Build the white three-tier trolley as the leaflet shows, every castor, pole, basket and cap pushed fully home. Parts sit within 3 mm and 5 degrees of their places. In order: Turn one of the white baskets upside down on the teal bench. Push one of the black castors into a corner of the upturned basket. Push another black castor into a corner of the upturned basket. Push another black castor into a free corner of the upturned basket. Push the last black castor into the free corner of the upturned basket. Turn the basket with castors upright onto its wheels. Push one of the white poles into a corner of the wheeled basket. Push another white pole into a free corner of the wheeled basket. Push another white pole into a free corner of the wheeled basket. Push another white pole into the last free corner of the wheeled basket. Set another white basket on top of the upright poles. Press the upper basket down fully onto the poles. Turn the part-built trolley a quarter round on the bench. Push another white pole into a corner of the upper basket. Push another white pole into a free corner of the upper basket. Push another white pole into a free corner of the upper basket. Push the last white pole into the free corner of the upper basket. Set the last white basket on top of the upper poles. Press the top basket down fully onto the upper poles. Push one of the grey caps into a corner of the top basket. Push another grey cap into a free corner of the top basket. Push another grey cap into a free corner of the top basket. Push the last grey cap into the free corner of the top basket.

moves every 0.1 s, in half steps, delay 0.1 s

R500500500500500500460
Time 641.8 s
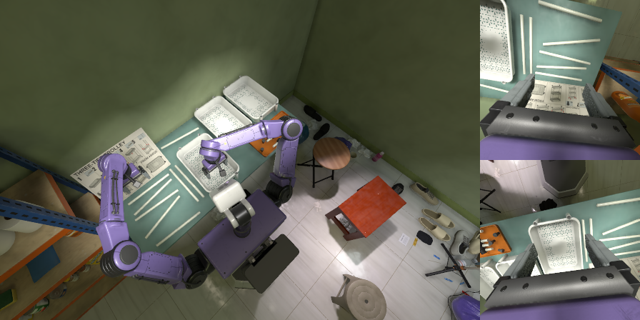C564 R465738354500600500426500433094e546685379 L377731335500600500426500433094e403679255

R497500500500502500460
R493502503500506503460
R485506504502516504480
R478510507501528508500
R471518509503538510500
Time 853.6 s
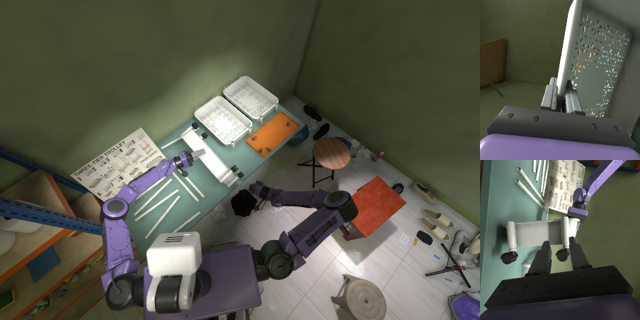C564 R491764346411514544474406477036e584689297 L446754388589507545494600496015e372705296

R539602407501516498500
R540606401501504498500
R537608399498494499500
R533602401499484502500
R529592408497480500500
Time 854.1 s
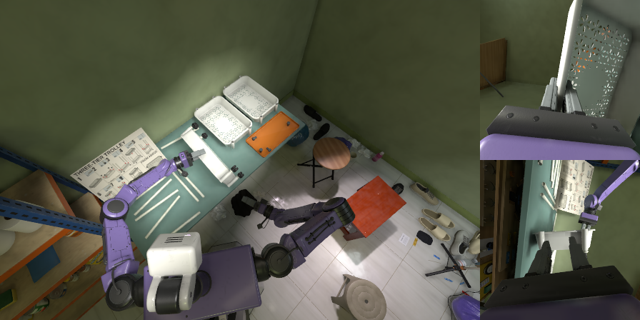C564 R498781331415513550472407478036e586701295 L446754388589507545494600496015e372705296

R522572427499482502500e480548518
R515552447497486500500e484536513
R509530470
hold
R502506494500498500500
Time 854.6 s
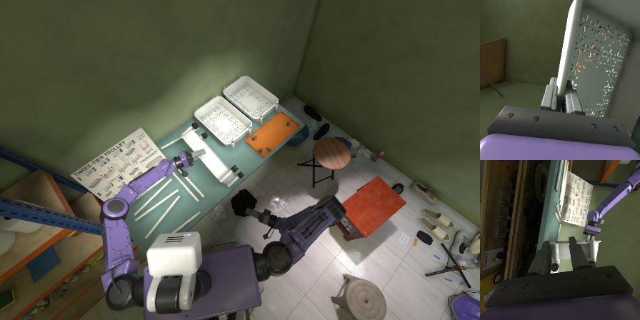C564 R502794318410513541475406476036e582709299 L446754388589507545494600496015e372705296

hold
hold
hold
L500494500
L500484500
L498462499
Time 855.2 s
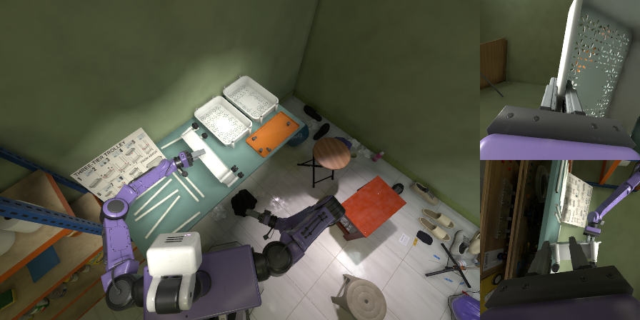C564 R502795317410513541476406476036e582709300 L446754388589507545494600496015e372705296

L498438499
L498424496505504503500
L499420494510510510500
L499432492517518517500
L495448489523524526500
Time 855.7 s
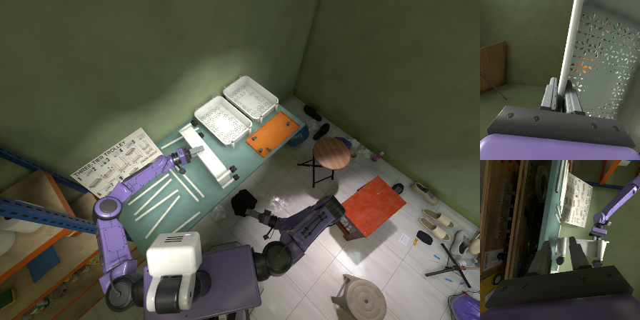C564 R502795317410513541476406476036e582709300 L446743387590510542490599498015e370698296

L494462488528528530500
L492470487529530532500
L490472486530530534500
L490474486530530534500
L488476486530530534500
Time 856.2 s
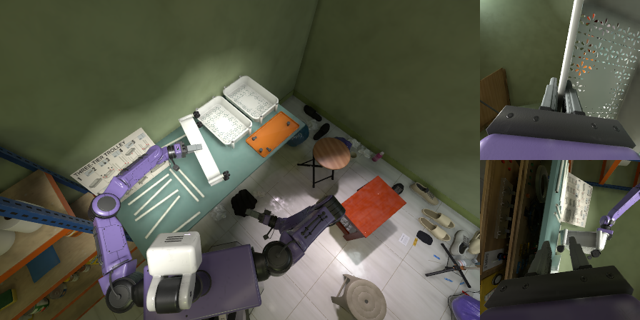C564 R502795317410513541476406476036e582709300 L445736385593522528472594519015e372689296

L486476485530530534500
L483478486532528535500
L482478485533528533500
L480480483533528533500
L475482483533528533500
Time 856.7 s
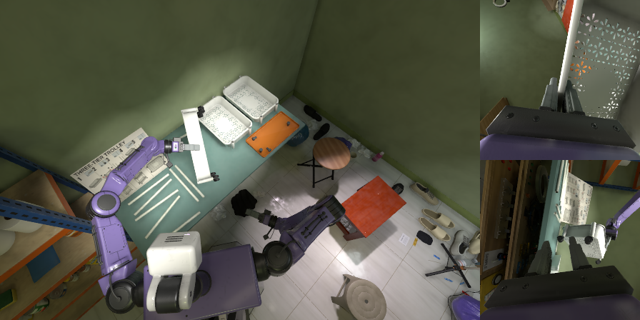C564 R502795317410513541476406476036e582709300 L442732383591539516458580543015e375682297

L475486483533530533500
L471492482533530533500e512462494
L470498484533530533500
L469504485534530531500
L470512486536528533500
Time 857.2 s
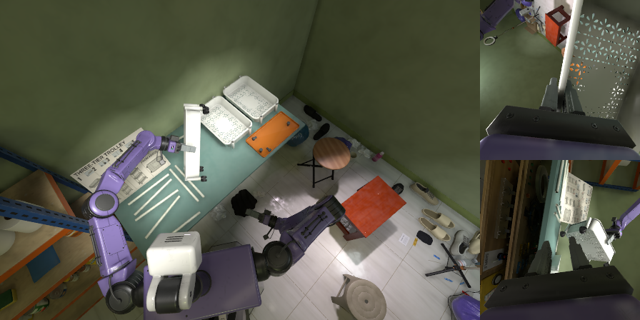C564 R502795317410513541476406476036e582709300 L438731380584554509453561564015e377675295

L471518489534530531500
L474526492534530531500
L476528493534530531500
L478532497534530531500
L481532499534530531500
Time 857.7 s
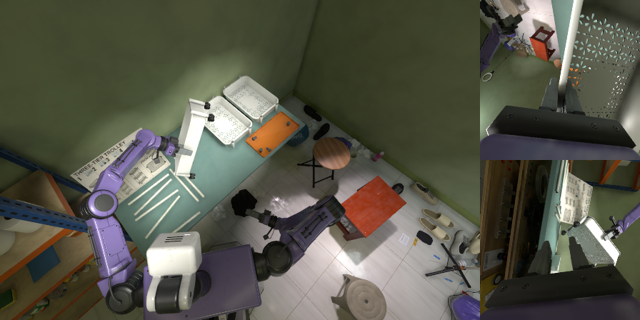C564 R502795317410513541476406476036e582709300 L432735378572569508458535584015e379671295

L483532500535532530500
L483534500535532530500
L484534501534532529500
L486534502532532530500
L486534502532532530500
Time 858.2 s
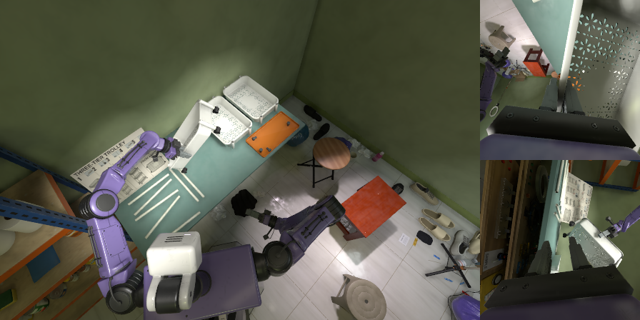C564 R502795317410513541476406476036e582709300 L429742378558581511474506596015e380669294

L488532504532534530500
L488534504534534529500
L489532505534534529500
L489534505534534529500
L489532505532534530500
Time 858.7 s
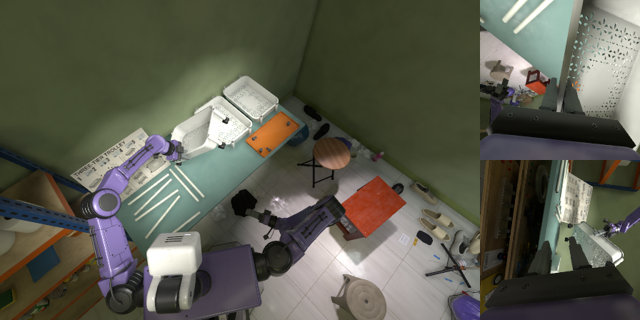C564 R502795317410513541476406476036e582709300 L427748378545588516495485599015e383667294

L489532505531534529500
L491532506530534531500
L491532506530534531500
L491532509531534532500
L491532506530534531500
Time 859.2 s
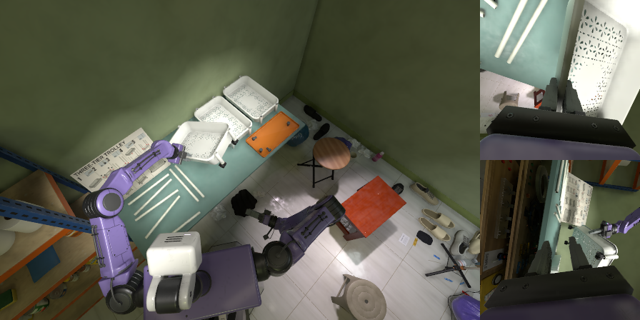C564 R502795317410513541476406476036e582709300 L425756380530592526525467591015e386665294

L493532507530534531500
L493530507529534532500
L494530508529534532500
L494530508527532531500
L495532507525530527500
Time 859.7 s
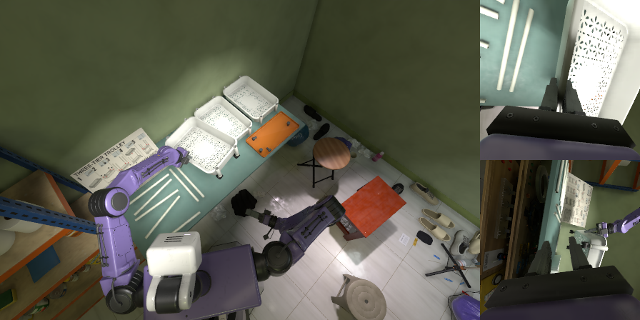C564 R502795317410513541476406476036e582709300 L423762381517591537552460575015e392664295

L497528505519524521500
L498522503514516515500
L499514502
L498506499505504503500
hold
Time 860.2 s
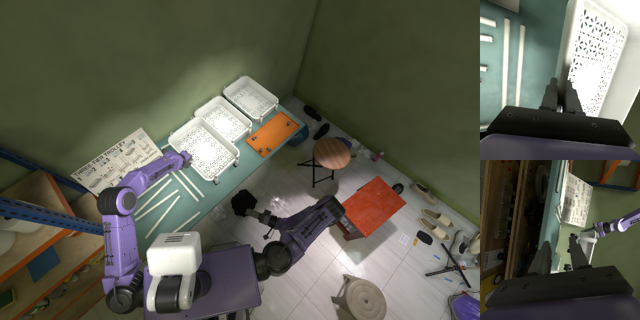C564 R502795317410513541476406476036e582709300 L422767382511589545566460563015e398664296

hold
L500498500504500498500
hold
hold
hold
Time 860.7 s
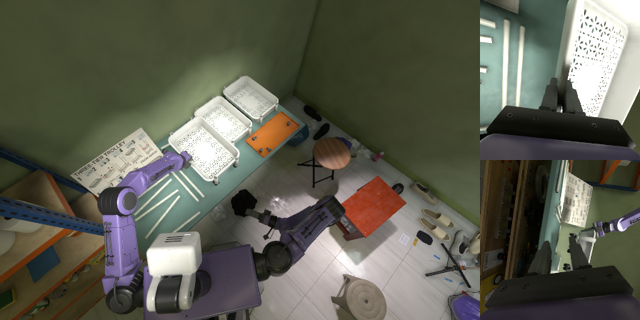C564 R502795317410513541476406476036e582709300 L422767382511588545567460563015e399664296

hold
L502508501499502494500
L502522501494504491500
L499546502492504490500
L498564503492504490500
L499578502
L500582500
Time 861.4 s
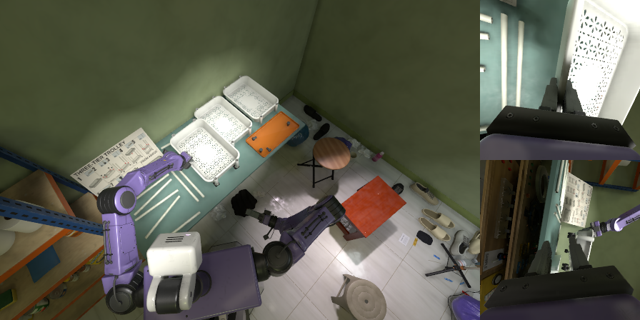C564 R502795317410513541476406476036e582709300 L423771382514590542567460563015e394670298

L501584498
L501582498
L501570498
L498556499
L498536499
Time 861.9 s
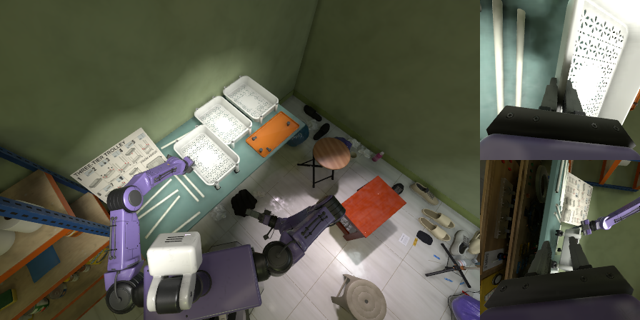C564 R502795317410513541476406476036e582709300 L423789383516590540567460563015e394682302

L500524497
hold
hold
hold
hold
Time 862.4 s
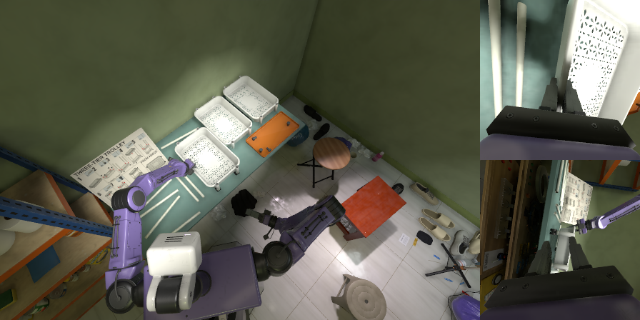C564 R502795317410513541476406476036e582709300 L422794383516590540567460563015e395686303

L500500500500500500523
hold
L500500500
hold
hold
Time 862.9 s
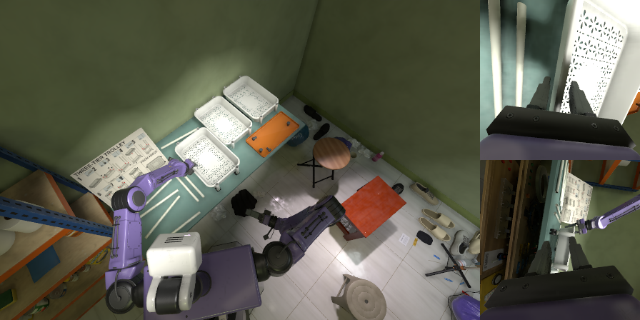C564 R502795317410513541476406476036e582709300 L422794383516590540567460563038e395686303

hold
L500498497
L500496497
L499492494
L497482490
L494468484
L490448476
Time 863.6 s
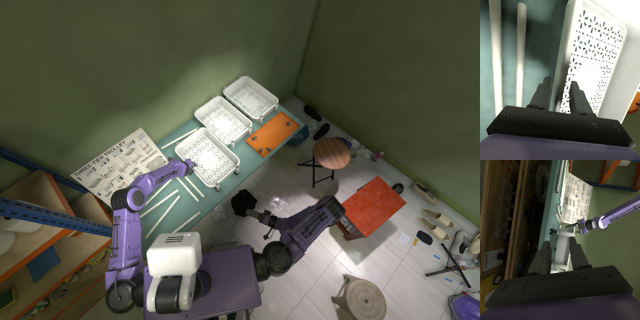C564 R502795317410513541476406476036e582709300 L422793382516590540567460563038e395685303

L487430469
L485424465
L487430469
L490450476
hold
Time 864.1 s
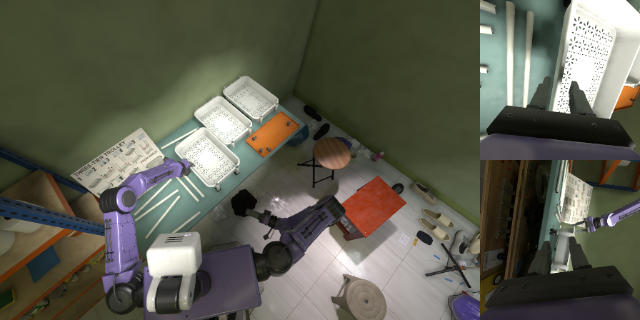C564 R502795317410513541476406476036e582709300 L420783378516590541567460563038e392672299

hold
hold
hold
L501492498497494498500
L501482498494488498500
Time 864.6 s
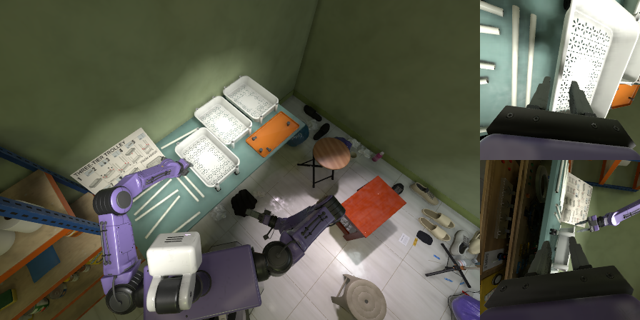C564 R502795317410513541476406476036e582709300 L420778375516590540567460563038e391669297

L503466495490478498500
L507452490484468498500
L510442485480460498500
L512434476477454498500
L513434468474454499500e549450476
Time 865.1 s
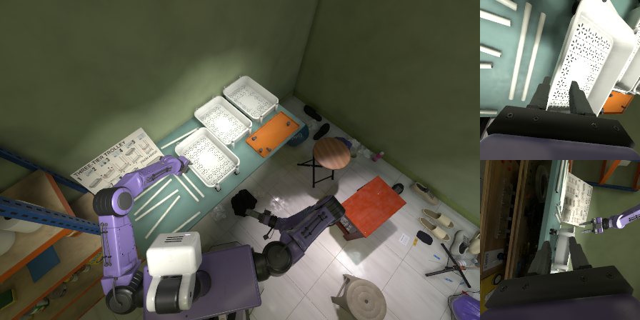C564 R502795317410513541476406476036e582709300 L420772374512592536556464574038e395664296

L512434459473452500500
L511438449471454499500
L509440443471452499500
L507442434471452499500
L506444429471452499500
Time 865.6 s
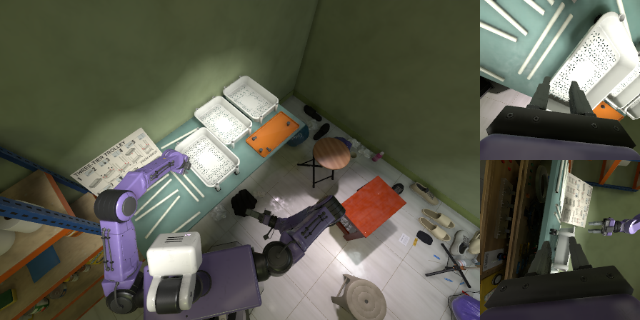C564 R502795317410513541476406476036e582709300 L423760367504597523530477593038e403655291

L507446421472452498500
L504448417475452497500
L503450412478452497500
L501452408480450498500
L500456402482448497500
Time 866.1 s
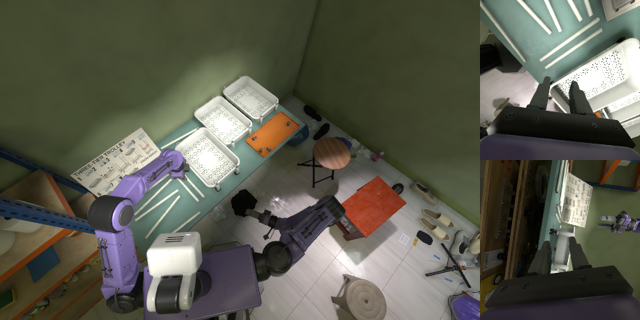C564 R502795317410513541476406476036e582709300 L424749351500600506497494600038e407646283

L500458400487448498500
L497460400491450499500
L496464404496454499500
L495472421500464500500
L497482439500474500500
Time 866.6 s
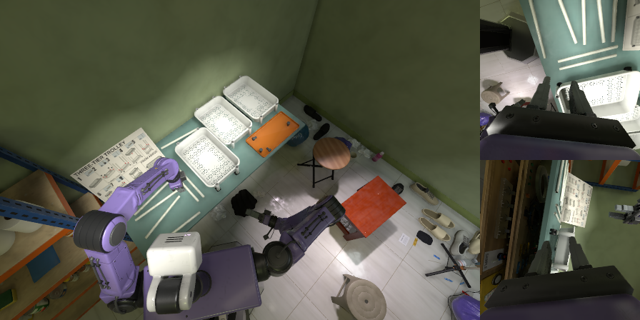C564 R502795317410513541476406476036e582709300 L423741333501600500465500594038e410636270

L497490463
L498496482
hold
hold
hold
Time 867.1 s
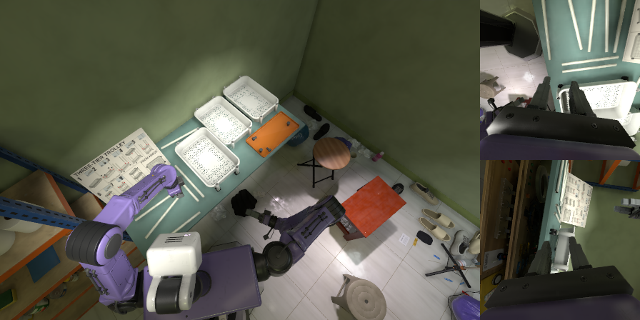C564 R502795317410513541476406476036e582709300 L423740327500600500457500590038e411632263

hold
Re510504485
Re516504477
R500498500e522504469
R501492506499500494500
R503484510499498487500
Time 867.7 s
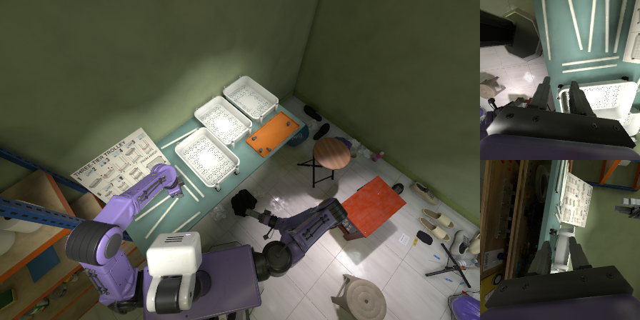C564 R502795317410513541476406476036e583710297 L423740327501600500457500590038e411632263

R504472522500498476500
R507464532501498464500e547438433
R508462540502498460500e548442421
R506464543500498461500e535446437 Le510500497
R505466545501498464500e514444470 Le510500497
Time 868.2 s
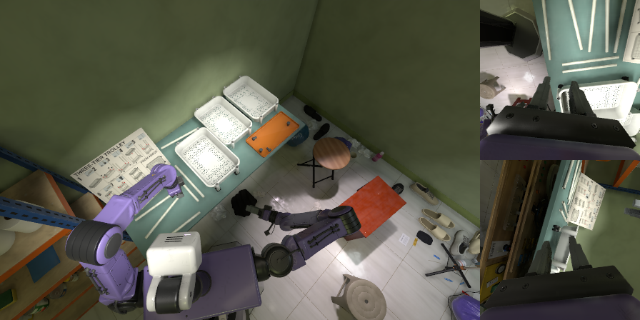C564 R503790321412527540462411475036e590702288 L423740327501600500457501590038e411632263

R508464552503498461500
R512460562505496455500
R518456572507496449500
R520454575508496447500 L500500500500498500500
R521452574510494448500
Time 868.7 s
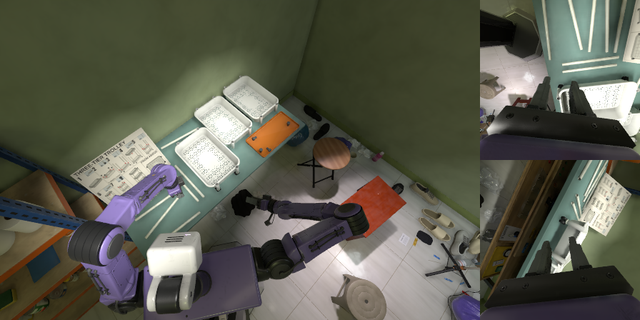C564 R505783333423551539437427472036e590688286 L423740327500600500457501590038e412632263

R521450571509492450500e467418516
R521448571510490451500e439392538
R521442574510488451500e411374550
R519436577513486450500e416382536 L497500500
R518430581513484450500e450424509
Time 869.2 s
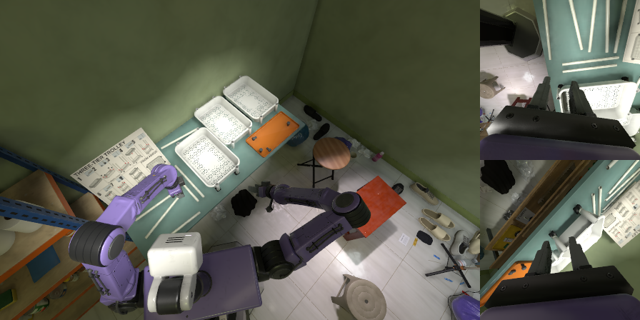C564 R510774346441571539419453464036e583671291 L423740327500600500456500590038e412632263

R521422581513480450500e490466483
R527416580512478452500
R529408577509474455500e519506477
R529402574506470457500e515510486
R524396566503466458500e506504495
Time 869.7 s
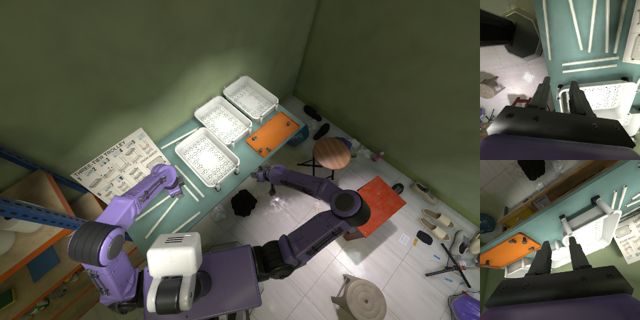C564 R514759361460583538415482450036e579662290 L423740327500600500457500590038e412632263

R525392559499462460500
R523388548495460462500
R524384539489460463500
R524384529485460465500
R522382521481462467500
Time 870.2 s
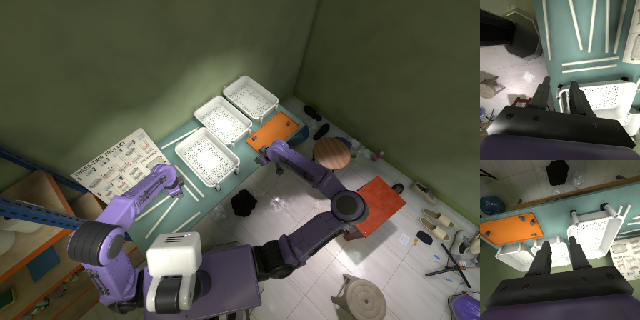C564 R518741371473592530426500433036e578660290 L423740327500600500456500590038e412632263

R520382509477462467500e449460520
R519382501474464467500
R517386490474466467500
R517390483475468470500
R515406479478476475500
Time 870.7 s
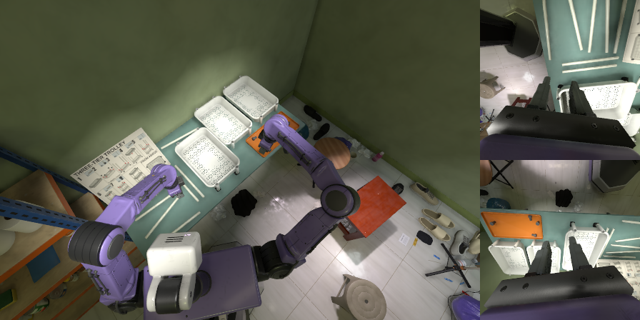C564 R523716372490599510447503415036e568653293 L423740327500600500456500590038e412632263

R511428481482484480500
R508454486489490488500
hold
hold
R503498500498500499500
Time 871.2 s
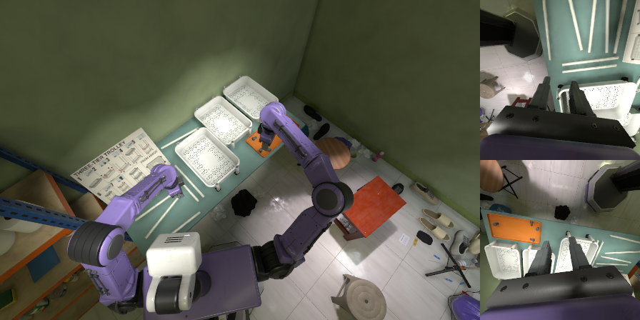C564 R524705370499600501456501410036e561647294 L423740327500600500456500590038e412632263

hold
hold
hold
B500500497
B500500490
B500500480
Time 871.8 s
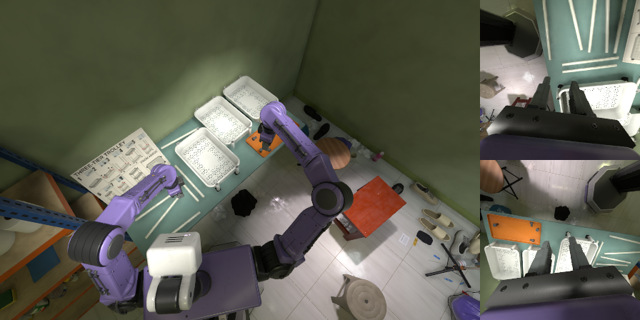C564 R524705370500600500456500410036e561647294 L423740327500600500457500590038e412632263

R503500500 B500500468
L504500501 B500500458
R504500498 B500500448
R504500498 B500500440
B500500432
